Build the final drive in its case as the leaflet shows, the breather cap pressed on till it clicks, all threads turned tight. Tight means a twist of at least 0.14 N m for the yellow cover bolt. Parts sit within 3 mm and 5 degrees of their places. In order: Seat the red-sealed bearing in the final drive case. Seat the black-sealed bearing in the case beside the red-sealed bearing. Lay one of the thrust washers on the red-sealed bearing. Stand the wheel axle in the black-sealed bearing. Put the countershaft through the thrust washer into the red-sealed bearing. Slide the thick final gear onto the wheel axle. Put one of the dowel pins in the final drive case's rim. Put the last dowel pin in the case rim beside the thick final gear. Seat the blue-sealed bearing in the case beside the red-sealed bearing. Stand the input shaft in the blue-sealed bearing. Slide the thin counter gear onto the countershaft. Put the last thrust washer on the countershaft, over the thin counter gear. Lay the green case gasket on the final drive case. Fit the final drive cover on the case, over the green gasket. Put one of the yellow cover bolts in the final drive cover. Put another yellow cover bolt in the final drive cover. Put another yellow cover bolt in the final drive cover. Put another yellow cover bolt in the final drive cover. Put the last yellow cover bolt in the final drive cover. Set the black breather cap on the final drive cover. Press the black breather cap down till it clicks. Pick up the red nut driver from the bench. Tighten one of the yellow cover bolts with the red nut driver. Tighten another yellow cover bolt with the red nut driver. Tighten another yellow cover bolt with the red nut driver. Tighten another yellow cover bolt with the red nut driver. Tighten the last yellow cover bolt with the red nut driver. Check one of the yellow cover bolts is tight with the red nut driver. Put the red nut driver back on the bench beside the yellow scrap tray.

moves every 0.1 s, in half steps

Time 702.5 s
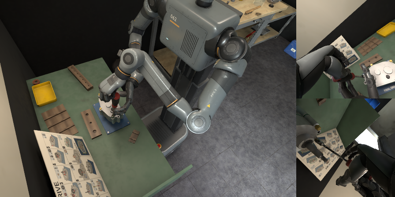C555 R477685364413501451549515414080t516499623i528595625m506595624r483595621e501669495 L476668364501600500583499555009t517466623i525440625m506441624r487460567e567653331

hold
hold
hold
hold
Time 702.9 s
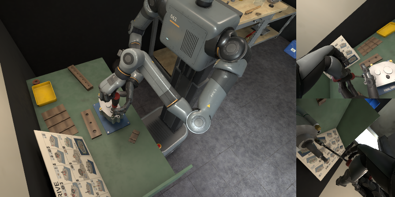C555 R477685364413501451549515414080t516499623i528595625m506595624r483595621e501669495 L476668364501600500583499555009t517466623i525440625m506441624r487460567e567653331

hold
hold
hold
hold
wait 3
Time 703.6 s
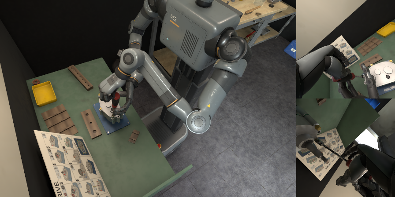C555 R477685364413501451549515414080t516499623i528595625m506595624r483595621e501669495 L476668364501600500583499555009t517466623i525440625m506441624r487460567e567653331

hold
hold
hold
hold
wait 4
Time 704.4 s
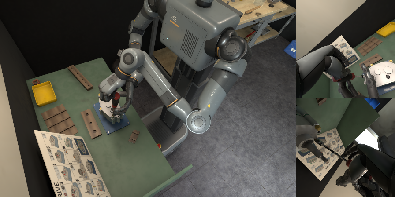C555 R477685364413501451549515414080t516499623i528595625m506595624r483595621e501669495 L476668364501600500583499555009t517466623i525440625m506441624r487460567e567653331

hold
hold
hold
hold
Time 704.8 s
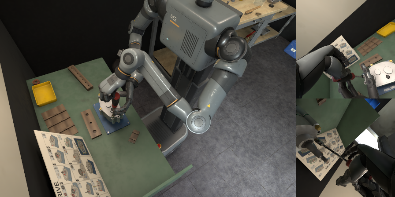C555 R477685364413501451549515414080t516499623i528595625m506595624r483595621e501669495 L476668364501600500583499555009t517466623i525440625m506441624r487460567e567653331

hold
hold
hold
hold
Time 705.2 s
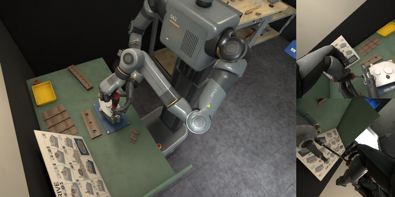C555 R477685364413501451549515414080t516499623i528595625m506595624r483595621e501669495 L476668364501600500583499555009t517466623i525440625m506441624r487460567e567653331

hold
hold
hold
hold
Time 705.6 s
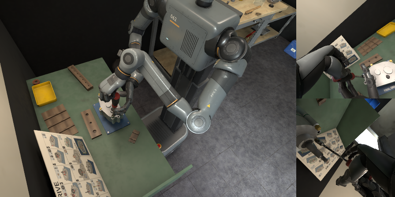C555 R477685364413501451549515414080t516499623i528595625m506595624r483595621e501669495 L476668364501600500583499555009t517466623i525440625m506441624r487460567e567653331

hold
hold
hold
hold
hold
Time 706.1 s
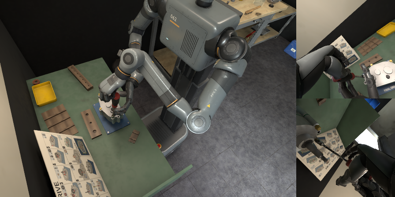C555 R477685364413501450549515414080t516499623i528595625m506595624r483595621e501669495 L476668364501600500583499555009t517466623i525440625m506441624r487460567e567653331

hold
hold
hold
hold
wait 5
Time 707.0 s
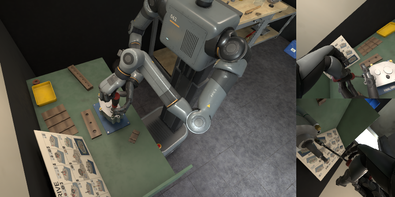C555 R477685364413501451549515414080t516499623i528595625m506595624r483595621e501669495 L476668364501600500583499555009t517466623i525440625m506441624r487460567e567653331

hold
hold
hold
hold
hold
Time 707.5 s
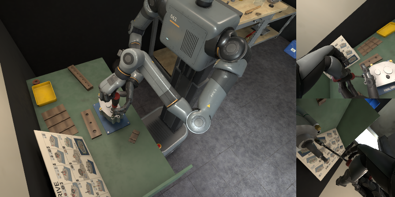C555 R477685364413501451549515414080t516499623i528595625m506595624r483595621e501669495 L476668364501600500583499555009t517466623i525440625m506441624r487460567e567653331

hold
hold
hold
Lt500505500i501495500m500494500
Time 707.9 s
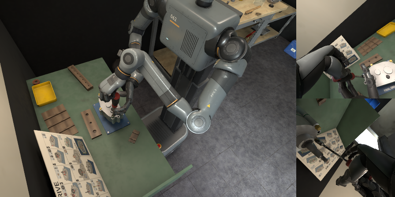C555 R477685364413501451549515414080t516499623i528595625m506595624r483595621e501669495 L476668364501600500583499555009t517466623i525440625m506441624r487460567e567653331

Lt500511500i501489500m500489500
Lt500516500i502484500m500484500
Lt500518500i502482500m500483500
Lt500519500i502482500m500482500
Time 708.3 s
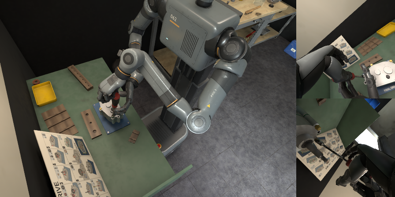C555 R477685364413501450549515414080t516499623i528595625m506595624r483595621e501669495 L476668364501600500583499555039t517481624i526425625m506425625r487460567e567653331

Lt500516500i501485500m500485500
hold
hold
hold
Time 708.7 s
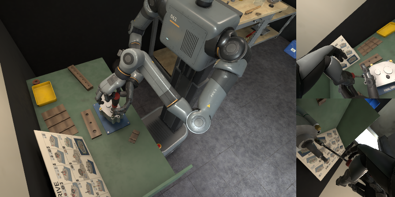C555 R477685364413501451549515414080t516499623i528595625m506595624r483595621e501669495 L476668364501600500583499555069t517496624i527410625m506410625r487460567e567653331

hold
L504500500500500502500
L510502501502500506500
L516504499501500508500
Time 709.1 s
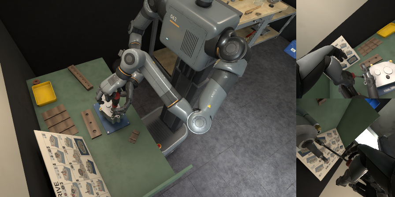C555 R477685364413501451549515414080t516499623i528595625m506595624r483595621e501669495 L477668364499600501583500555070t517497624i527410625m506410625r487460567e568654331

L520506498499500510500
L522506498499500512500e537506487
L522506498501500512500
L518506499501500512500t500494500i500504500m500506500
